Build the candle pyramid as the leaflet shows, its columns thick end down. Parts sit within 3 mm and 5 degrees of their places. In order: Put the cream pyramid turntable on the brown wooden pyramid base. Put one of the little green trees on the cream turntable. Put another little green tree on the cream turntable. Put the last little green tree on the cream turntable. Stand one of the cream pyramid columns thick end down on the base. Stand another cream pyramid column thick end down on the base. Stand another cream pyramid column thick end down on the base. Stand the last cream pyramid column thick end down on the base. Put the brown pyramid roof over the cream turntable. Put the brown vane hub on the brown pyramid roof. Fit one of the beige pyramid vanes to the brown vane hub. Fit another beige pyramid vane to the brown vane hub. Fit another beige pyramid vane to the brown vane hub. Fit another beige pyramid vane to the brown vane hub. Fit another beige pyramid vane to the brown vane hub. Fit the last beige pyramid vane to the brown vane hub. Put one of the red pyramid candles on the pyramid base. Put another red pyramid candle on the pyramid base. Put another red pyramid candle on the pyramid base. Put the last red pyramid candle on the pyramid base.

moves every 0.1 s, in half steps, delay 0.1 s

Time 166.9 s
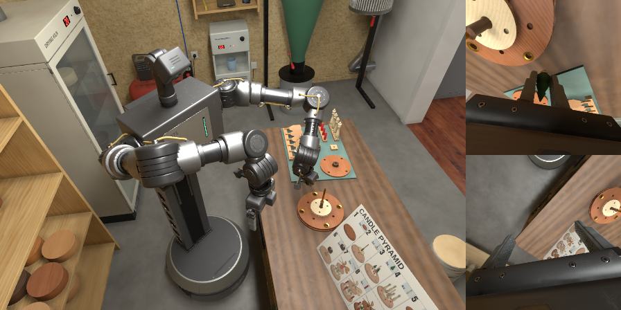C545 R505706381500600500549500587110e445624366 L568786472526594523429503570024e571684501

L491494384e470492392
L510492390e470494411
L531496403
L548510423
L551528445
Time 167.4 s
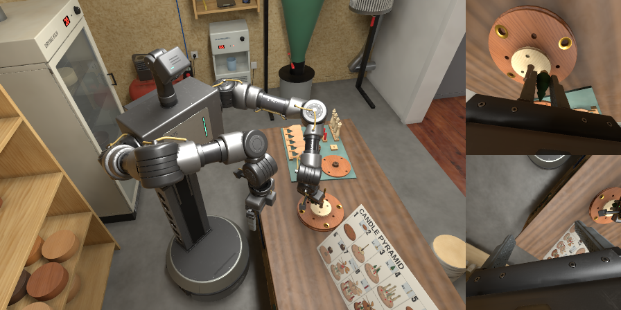C545 R504706381500600500549500587110e445624366 L570785445526594523429502570024e564682476

L538538474e487536483
L520536492
L508522502
hold
hold
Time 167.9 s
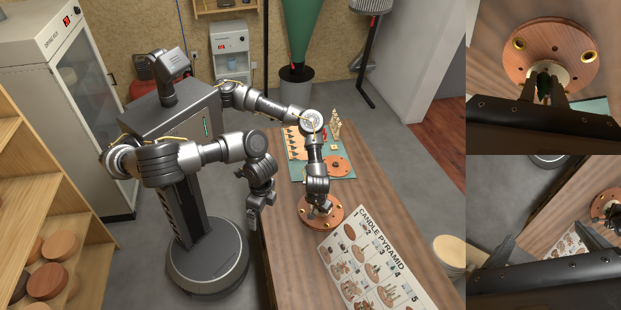C545 R505705381500600500549500587110e445624366 L577792439526594522429503570024e560689470

hold
hold
L499502502
L499502504
L496504505
L497506503
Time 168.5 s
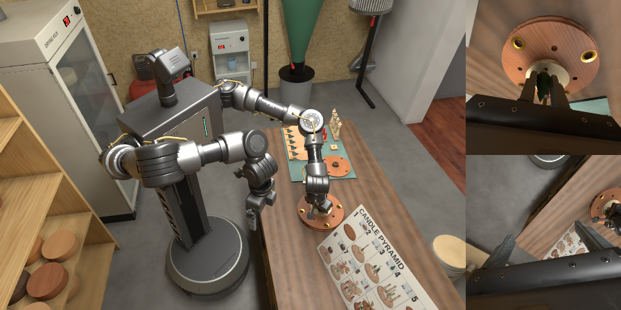C545 R505705381500600500549500587110e445624366 L577793440526594522429503571024e560689471

L499510502
L500512500
L500512500
L500510500
L500504500500500500510
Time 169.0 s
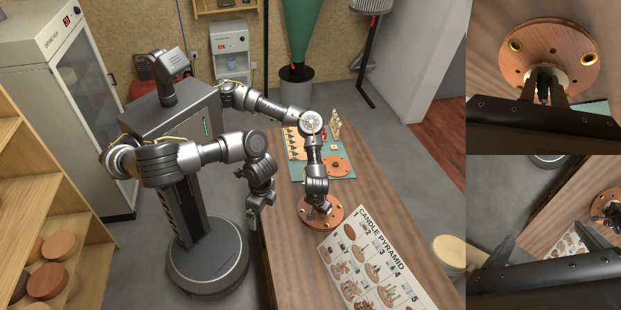C545 R505705381500600500549500587110e445624366 L577795440526594522429503570024e560690471

L500500500500500500509
hold
hold
L500500500
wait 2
L496486499
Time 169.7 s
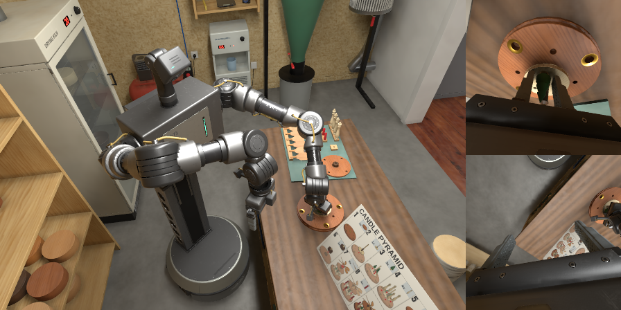C545 R505705381500600500549500587110e445624366 L577796440526594522429503571033e560691470

L493468496500500500504
L490442493
L483426493
L472410502e510426507
Re500502500 L462408515500500500500e510416509
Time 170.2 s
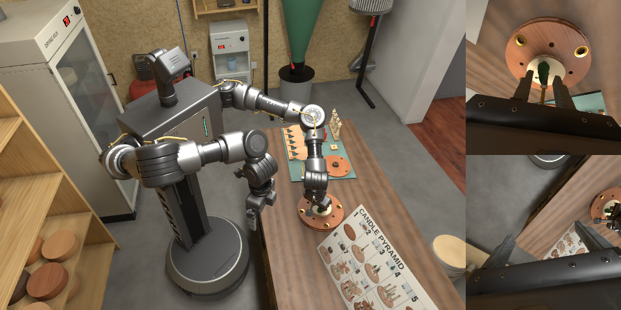C545 R505706381500600500549500587110e445624366 L574784439526594522429503571037e561684471

L453434542e510422520
L451468568e513450531
L465494596
L487504611
L506508619
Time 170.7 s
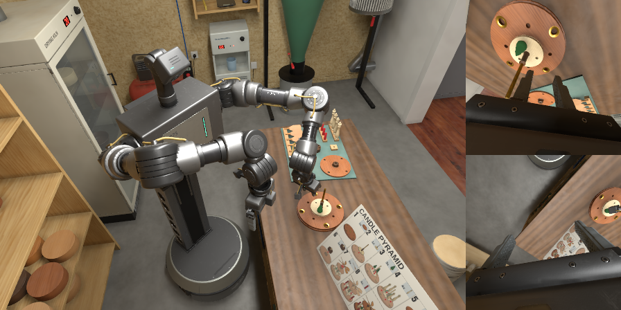C545 R504705381500600500549500587110e445624366 L564772454527594522429504571037e565669478

L514508620
L517506617
L521504618
L523504617
L526504615500496500500
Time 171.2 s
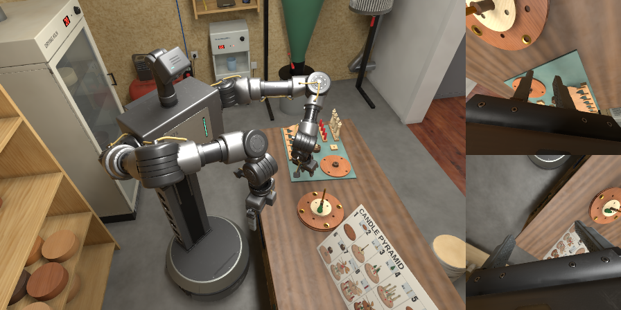C545 R504705381500600500549500587110e445624366 L569774483526594522429503571037e572670505

L528504616500488500500
L528502616502480501500
L529502619502474501500
L529502614502470501500
L530504617502468501500e463520614
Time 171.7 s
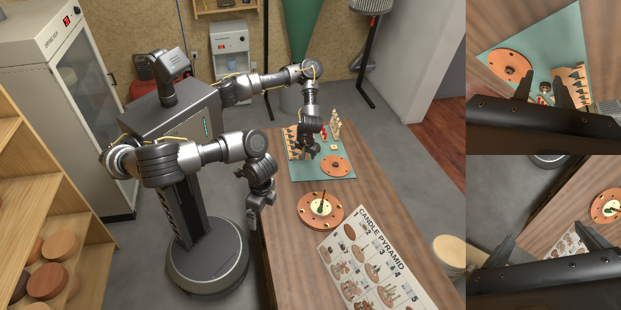C545 R505705381500600500549500587110e445624366 L576775512522594525420503560037e569671537

L530504615502468501500
L530504615502468501500
L531502613500468500500
L529504614500468500500
L530506615502468501500
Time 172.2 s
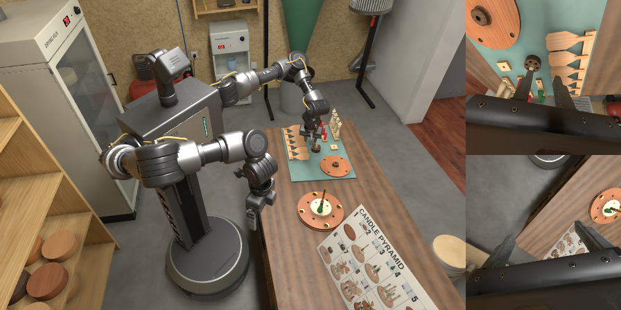C545 R505705381500600500549500587110e445624366 L584776541513594531406501535037e559675563

L530508615502466501500
L531510613502468501500
L530512615500468500500
L530514610500472500500
L526518601500478500500
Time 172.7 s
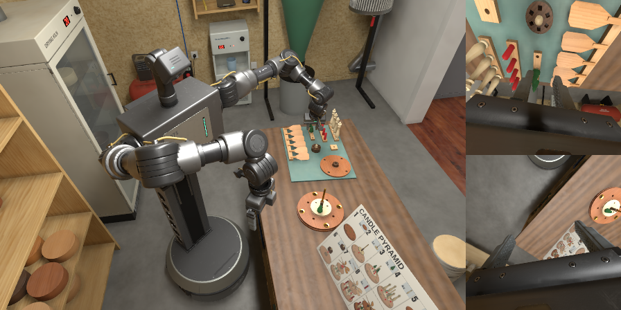C545 R505705381500600500549500587110e445624366 L591779570502594533400500507037e550678575

L524524583502486501500
L518528556
L510528528
L503518509501500498500
hold
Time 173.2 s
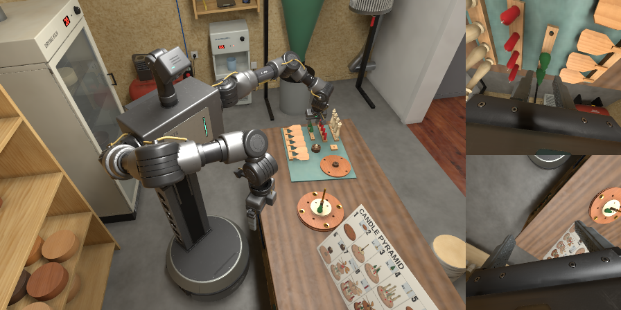C545 R505705381500600500549500587110e445624366 L596785586499594534400499499037e551680573

hold
hold
hold
L501514498
L501530498
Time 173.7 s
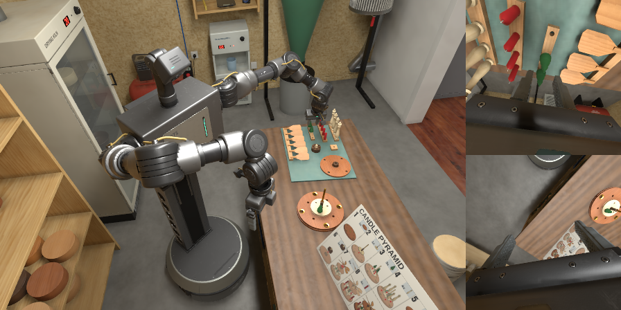C545 R505705381500600500549500587110e445624366 L596785586500594534400500499037e551680573

L499542497
L499544497e511522478
L500542500e510528482
L499538502e507526485
L500530500
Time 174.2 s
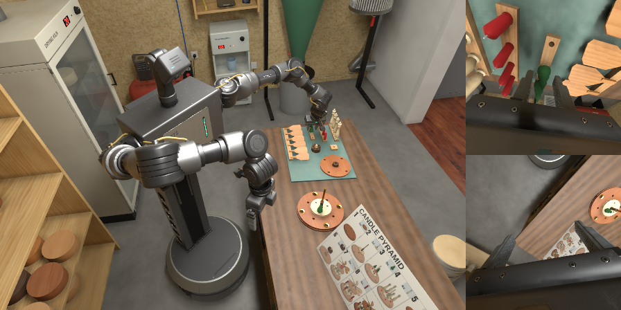C545 R505706381500600500549500587110e445624366 L596796586499594535400500499037e555684568

L499520497
L500510500
L500504500
hold
hold
L498500499500500500463
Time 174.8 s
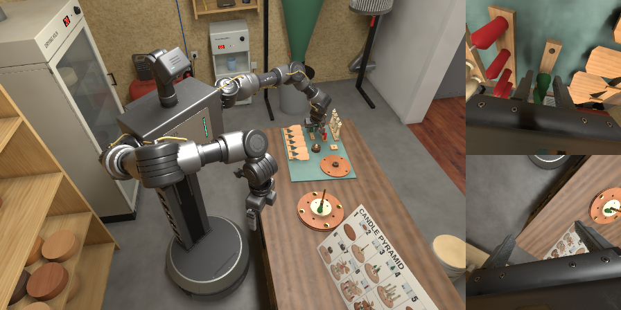C545 R505705381500600500549500587110e445624366 L596800585499594534400500499037e556687566

hold
hold
L500498500
hold
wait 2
L500494500
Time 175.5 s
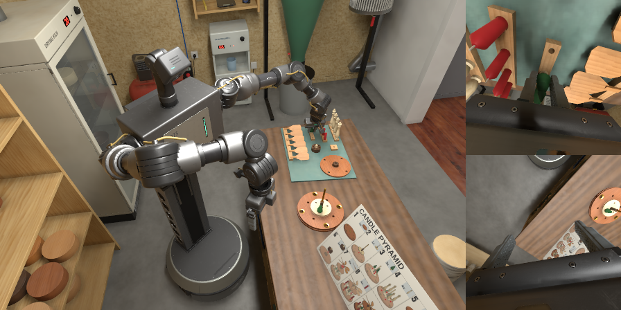C545 R505705381500600500549500587110e445624366 L596800585499594534400500499024e556687566

L500488500
L500484500
L500484500
hold
hold
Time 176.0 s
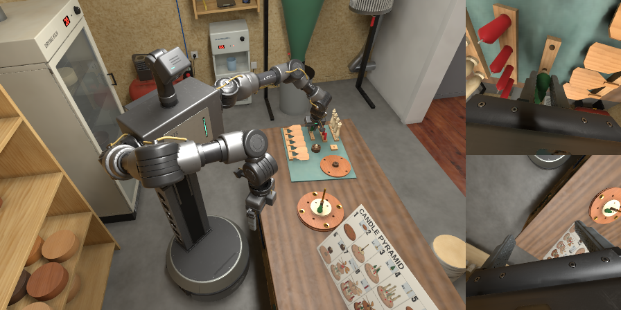C545 R505705381500600500549500587110e445624366 L596797585500594534400500499024e555686567

hold
L500480494
L499460485500498500500
L496446455500490500500
L492450426500480500500
L494462399500468500500
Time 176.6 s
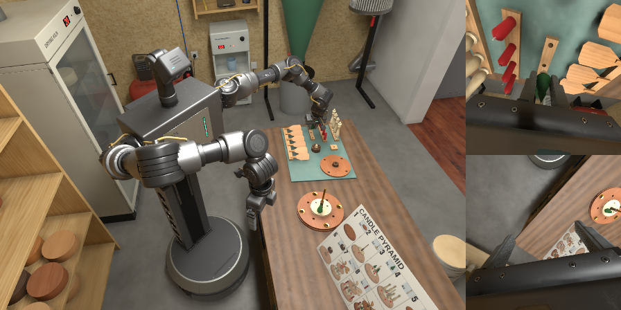C545 R505705381500600500549500587110e445624366 L595790582499594534400500496024e554683570

L494478387499458502500
L494490381499450502500
L492496382501446503500
L490500381500442500500
L489500383500444500500e533508422
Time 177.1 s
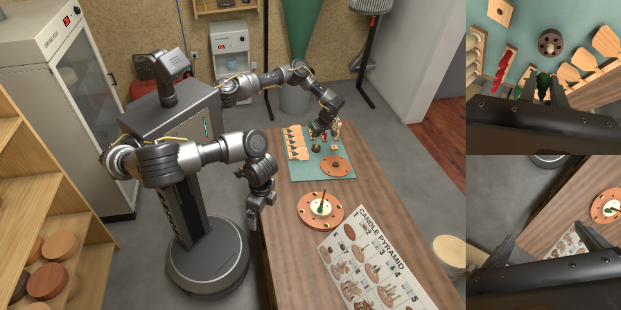C545 R505706381500600500549500587110e445624366 L594785555487594531408500461024e561683557

L491500384500444500500e533502418
L492498380500442500500e529494417
L492500380500442500500
L493498378500444500500
L494500382500444500500e514506431
